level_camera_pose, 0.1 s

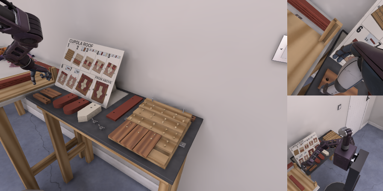R -549 414 823, -7 100 4, 54 0 84, 62, tips 12 2 105, 20 76 105, 6 76 105, -9 34 55, -18 33 49. Base. Camera 475, 3 50 87, 100 -6 0
R363603456493600504554500584062t500500500i500500500m500500500r500500500l500500500 B500500500

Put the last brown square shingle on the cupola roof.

R364603455492600505554500584062i500499500m500499500 B493461503
